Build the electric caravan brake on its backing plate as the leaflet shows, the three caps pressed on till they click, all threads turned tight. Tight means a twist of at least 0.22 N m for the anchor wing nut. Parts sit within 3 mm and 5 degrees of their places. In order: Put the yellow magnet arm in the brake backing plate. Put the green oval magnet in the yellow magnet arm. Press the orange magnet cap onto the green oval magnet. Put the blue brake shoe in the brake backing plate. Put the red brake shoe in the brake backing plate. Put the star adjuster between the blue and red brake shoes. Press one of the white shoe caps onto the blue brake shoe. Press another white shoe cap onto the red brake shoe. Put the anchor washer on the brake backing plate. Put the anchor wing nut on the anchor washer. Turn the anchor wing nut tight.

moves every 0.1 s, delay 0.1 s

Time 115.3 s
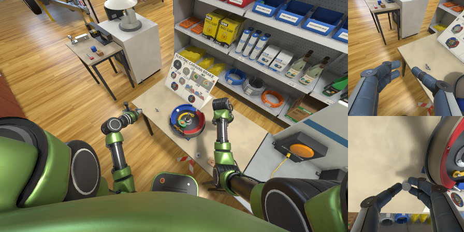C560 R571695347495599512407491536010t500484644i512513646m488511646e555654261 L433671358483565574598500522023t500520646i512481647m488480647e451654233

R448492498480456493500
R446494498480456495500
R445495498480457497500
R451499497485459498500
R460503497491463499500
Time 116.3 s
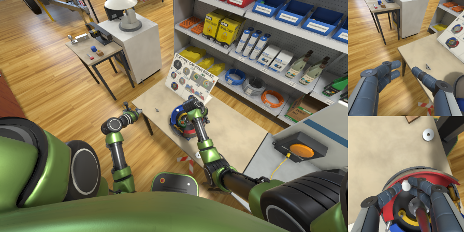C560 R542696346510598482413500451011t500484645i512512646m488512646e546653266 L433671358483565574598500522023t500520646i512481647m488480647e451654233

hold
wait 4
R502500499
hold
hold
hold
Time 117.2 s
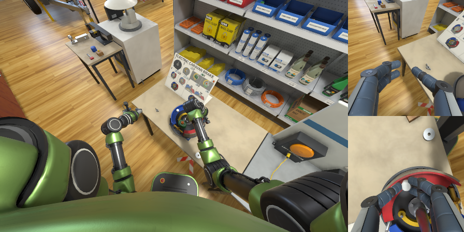C560 R543697346510598482413500450011t500484645i512513646m488512646e547653265 L433671358483565574598500522023t500520646i512481647m488480647e451654233

R499502499
R498505499
R497506499500500499500
R498506499
R499505498
R500505498
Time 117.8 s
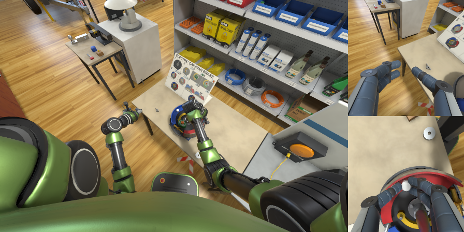C560 R542698346511598482413500450011t500484645i512513646m488512646e546653265 L433671358483565574598500522023t500520646i512481647m488480647e451654233

R501504497
hold
R501503498
R501505498t500511496
R501507498t500512495i500489496m500491497
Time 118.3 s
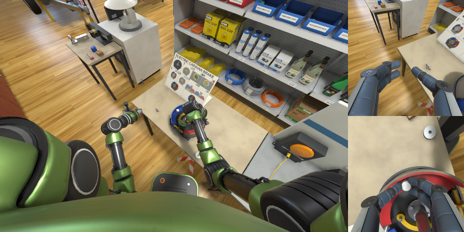C560 R542700345511598482413501450011t500484645i512513646m488512646e546653265 L433671358483565574598500522023t500520646i512481647m488480647e451654233

R502509498t500513494i500488495m500490496
R502509499t500514494i500487495m500489496
R501510499
R501509499t500511495i500488495m500490496
R501508499t500513495i500486495m500489496
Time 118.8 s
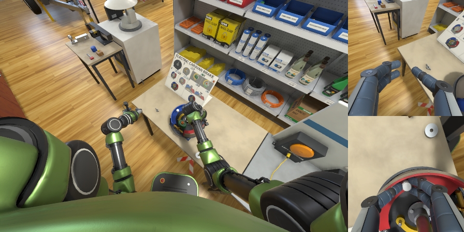C560 R542703345511598482413501450010t500485644i512513646m488512646e547653264 L433671358483565574598500522023t500520646i512481647m488480647e451654233

R501508498m500489495
R502507498500500501500
R502507498
hold
hold
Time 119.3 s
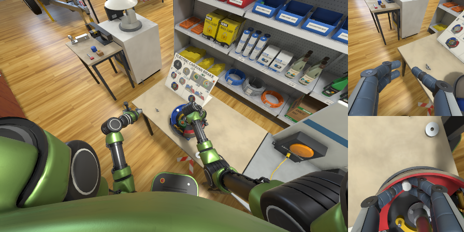C560 R542704346511598482413501450009t500485644i512513646m488511645e547653265 L433671359483565574598500522023t500520646i512481647m488480647e452655234

Lt500503501i500497501m500497501
Lt500516504i500484504m500484504
Lt500535504i500465504m500465504
Lt500546500i500458500m500458500
Lt500536497i500462496m500462496
Lt500523495i500476495m500476495
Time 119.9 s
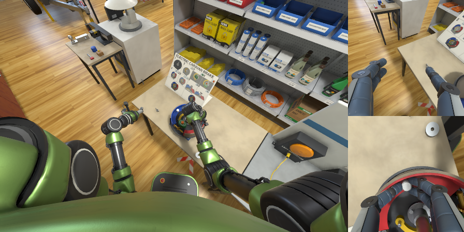C560 R542704346512598483414501450009t500485644i512513646m488511645e547653265 L433671359483565574598500522099t500560650i512444651m488444651e452655234

hold
hold
hold
R501503499500500500500t500506498i500493498m500495499 L501492500t500492500i500508500m500508500
R501500499t500499500i500499500m500499500 L504486500t500488500i500512500m500512500
R501499499t500499500i500501500m500502500 L518483499497503501500t500489500i500511500m500511500
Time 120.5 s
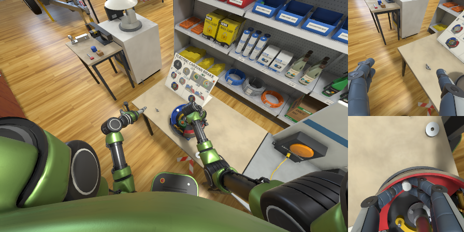C560 R542704346512598483414501450010t500485644i512513647m488511645e547653265 L433671359483565574598500522126t500573646i512429647m488429647e452655234

R501498499t500498500i500502500m500502500 L536487496493507502500t500490499i500510499m500510499
R501493499 L556497492489511503500t500490499i500510499m500511499
R501485499500502501500m500501500 L570507487487514504500t500489500i500511500m500511500
R503476499500509503500 L577515482486516504500t500488500i500512500m500512500
R505470499501517507500t500501500 L579520478485516504500t500488497i500512496m500513495
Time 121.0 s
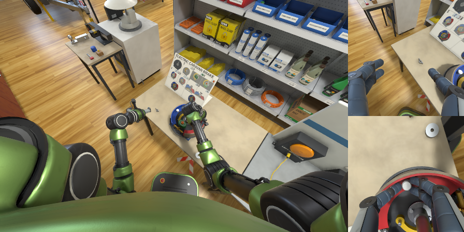C560 R542702345512598482413501450015t500483644i512516647m488514646e546653264 L447668357488571569599505513090t500555645i512447646m488447646e447655234

R511471498506526513500t500502500 L578524475484517504500t500489492i500512491m500512491
R516475496511532518500t500500501i500502500m500502500 L578526473484517504500t500487486i500512486m500511486
R521479494516536521500t500499501m500503501 L577528469484517504500t500495499i500502500m500502500
R523481493519538523500t500498501 L576529466484517503500t500498497i500501497m500501497
R523483493520539524500 L573531463484517503500t500499499i500501499m500501499
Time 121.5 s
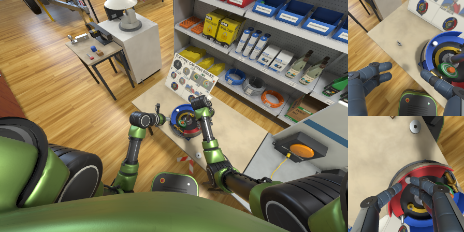C560 R546692345490599491403489480016t500483645i512517647m488516646e550654263 L478677348497583555599511489054t500536636i512465636m488465636e441656239

R522485493519539524500t500498500m500501500 L571531461484517503500t500492496i500507496m500507496
R521487494516539525500m500501500 L569533459484517504500t500498497i500500499m500499500
R520488494514539526500t500499500 L568534457484517504500t500496499i500502499m500502499
R520489495512539527500 L566535454483516504500t500502497i500499497m500499497
R519489494510540528500 L564536452483516503500t500499499i500501499m500501499
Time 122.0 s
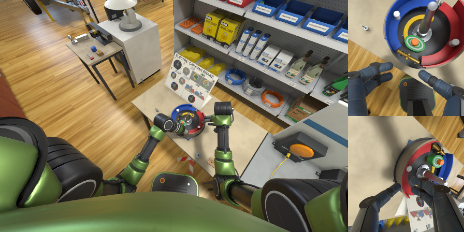C560 R553686344463589528413456524019t500481645i512518647m488518647e555656251 L505690333502593537593512466049t500533634i512467635m488467635e442657249

R518490494508540528500 L561538450483517503500t500494498i500504499m500504499
R517490494506540529500 L558540449484517503500t500500499i500500499m500500499
R517490495504539530500 L552541449484516503500t500497498i500502498m500503498
R517491495502539531500 L547541451485515503500t500495497i500504498m500504498
R517491495500539531500 L537539458487513503500t500504499i500498499m500498499
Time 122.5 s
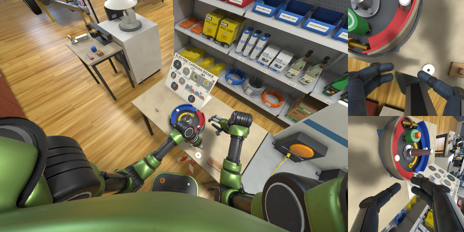C560 R560682343457568559458427554019t500481645i512518647m488518647e554657240 L529705314502599516583507444044t500530631i512469633m488469633e449657257

R517491495498538532500 L528535467489511502500
R517491495496538532500 L517529478492508501500t500506501
R517490496495537532500 L510522486494506500500
R517490496493537532500 L504514493496503500500
R518489496492536532500 L501507496
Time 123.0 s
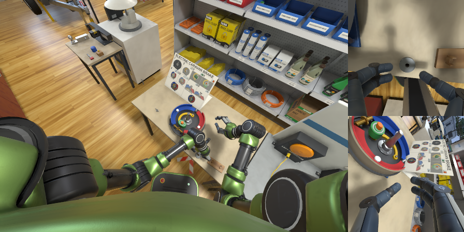C560 R567678342467553578522424561019t500481645i512518647m488518647e551657235 L540718301500600502574502433049t500534631i512468632m488468632e457655262

R520489496490536532500
R522488496488536532500
R523488496487537531500
R523488496488538529500
R522489496492540526500
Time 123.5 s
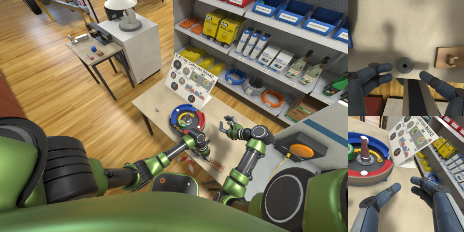C560 R576674341485554583577454544019t500481645i512518647m488518647e550657234 L541720301500600500573500432049t500534631i512467632m488467632e458655263

R521490495495543522500
R520492495498545520500
R519493495500545519500
R518496496501543517500
R516498497501539515500
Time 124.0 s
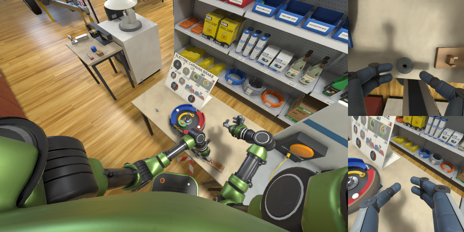C560 R585671340514560578599484495019t500481645i512518647m488518647e545656228 L541720301500600500573500432049t500534631i512467632m488467632e458655263

R511500498501530511500
R507502498501521508500
R503502498501512505500
hold
hold
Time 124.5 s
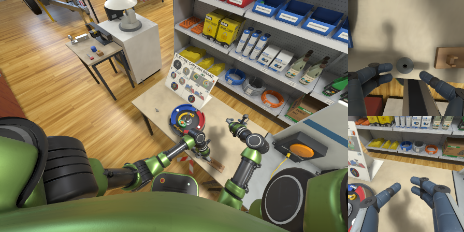C560 R591671339534564569590499457019t500481645i512518647m488518647e543654222 L541720301500600500573500432049t500534631i512467632m488467632e458655263

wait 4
R498499499
hold
hold
hold
L499504499
L498509499
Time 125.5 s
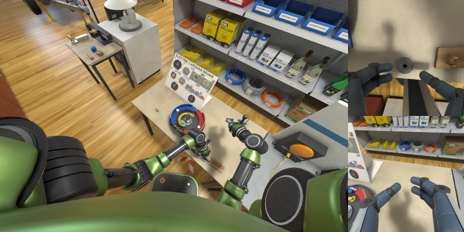C560 R590671339534564569589500455019t500481645i512518647m488518647e543654221 L541720301500600500573500432049t500534631i512467632m488467632e458655263

L498516500t500496499i500502499m500503499
L498520500501500499500t500498499m500502499
L498519500t500495498i500503499m500503499
L498515500t500500499i500501499m500500499
L499509499
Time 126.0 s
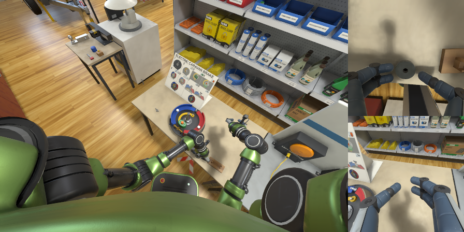C560 R590671339534564569589500455019t500481645i512518647m488518647e542654221 L540726301500600500573500432045t500531630i512469631m488470631e458655263

Lt500496500i500504500m500504500
L500502499t500488500i500512500m500512500
hold
Lt500497500i500512500m500508500
L498502499t500496497i500503498m500503498
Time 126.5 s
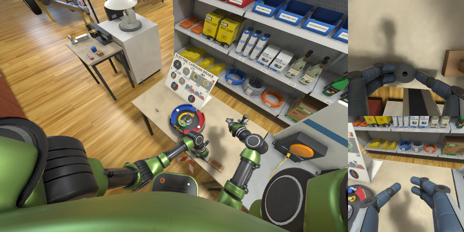C560 R590671339534564569589500455019t500481645i512518647m488518647e543654221 L540728301501600500573500432032t500525630i512476631m488475631e458655263

Lt500490494i500506496m500507496
Lt500484491i500508494m500509495
Lt500486493
R499499499 Lt500487494i500510495m500511495
Lm500511496
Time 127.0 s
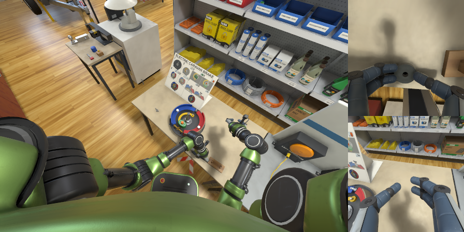C560 R590671339534564569589500455019t500481645i512518647m488518647e542654221 L540728301501600500573500432028t500521626i512476630m488476630e458655263

hold
hold
L498495499
L499486499500499501500
L502469504500493500500
R499499499 L508452511501485499500
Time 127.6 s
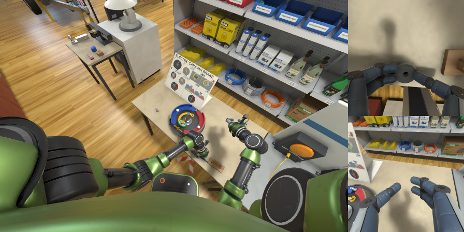C560 R590671339534564569589500455019t500481645i512518647m488518647e542654221 L540726301500600500574500432028t500522627i512477630m488476630e458655263

L515444526501476498500
L522442541502470497500
L526447556502466497500
L526454566502464497500
L522462574501464497500
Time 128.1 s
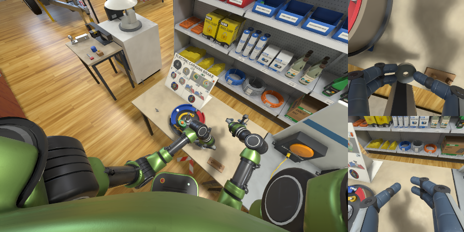C560 R590671339534564569589500455019t500481645i512518647m488518647e543654221 L547705315503600502592498461028t500522627i512477630m488476630e461654266

L516468579502464496500
L508474582502464496500
L500478584503464496500
L492484585502464496500t500488494i500509497
L485488584503464497500
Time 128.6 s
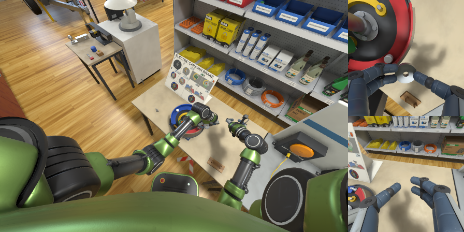C560 R590671339534564569589500455019t500481645i512518647m488518647e542654221 L552694346505600505599495509028t500522627i512477630m488476630e471649279

L477493580502465497500
L472497574503467497500
L471503561502472497500
L474508546502477498500
L481512528502485499500
